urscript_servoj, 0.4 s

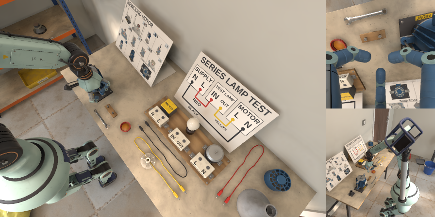R joints -6 4 121 -1 46 -41, 361 39 160, 0 1 -100, 68 73 0, 30, tips 0 -26 133, 19 11 133, -18 11 132. Torso joints 244. Base. Camera 328 -475 865, 28 33 -90, 76 -65 0
servoj([-0.1016, 0.0656, 2.1112, -0.0135, 0.8037, -0.7161])
rq_move(201)
set_thumb([0.000, -0.026, 0.133])
set_index([0.019, 0.011, 0.133])
set_middle([-0.018, 0.011, 0.132])
set_torso([0.244])
set_base([0.000, 0.000, 0.0000])

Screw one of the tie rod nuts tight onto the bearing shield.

servoj([-0.0970, 0.2621, 2.1892, -0.0417, 0.5340, -0.7046])
rq_move(219)
set_thumb([0.000, -0.020, 0.133])
set_index([0.014, 0.008, 0.132])
set_middle([-0.014, 0.008, 0.132])
